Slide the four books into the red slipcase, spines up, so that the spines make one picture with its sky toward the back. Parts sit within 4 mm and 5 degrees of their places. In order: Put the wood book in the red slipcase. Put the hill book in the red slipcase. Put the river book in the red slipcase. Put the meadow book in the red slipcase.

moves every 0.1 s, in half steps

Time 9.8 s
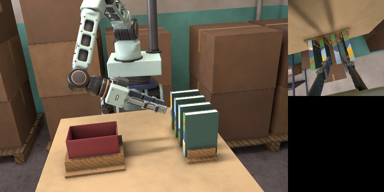C522 R508593459590542511487500599040e462501509

R500500500500500500497
R506502500
R513506502500500500496
R524510506
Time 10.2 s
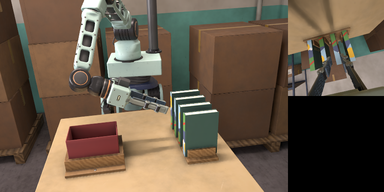C522 R509594459590542511487500599035e462501508

R531514508
R533514508
R533514508500500503500
R529512507
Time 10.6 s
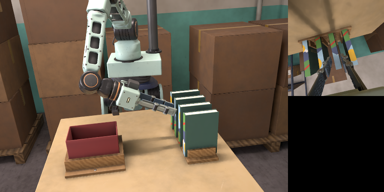C522 R517597461589543512487500599035e465501508

R520508504
R510504502
R503502500
hold
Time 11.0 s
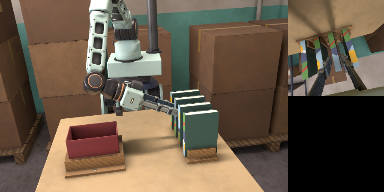C522 R519598461589543512487500599035e467501508

R500500500500500500465
hold
hold
hold
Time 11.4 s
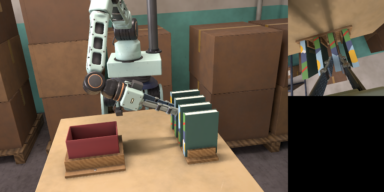C522 R519598461589543512487500599022e467501508

hold
hold
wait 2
R494494500
R489486499
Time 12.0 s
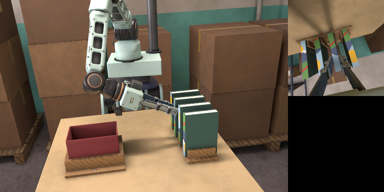C522 R519598461589544511487500599021e467500508

R479468497500500503500
R468452496499500508500
R455434493499500514500e510448533
R445420491497500521500
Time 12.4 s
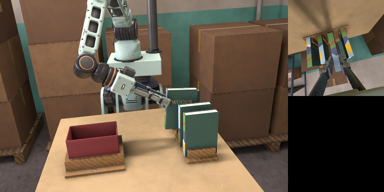C522 R510586460585552511488500599021e467492513

R436410486495500531500
R433406483494500539500
R434412480495500546500
R433420473494500555500
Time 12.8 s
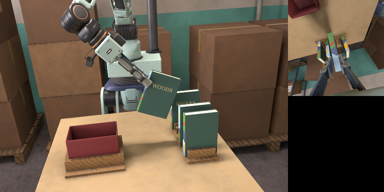C522 R495567456563577508488499599021e473478526

R432432463492500562500
R433448455492502565500
R431468446492500567500
R427488439490498569500
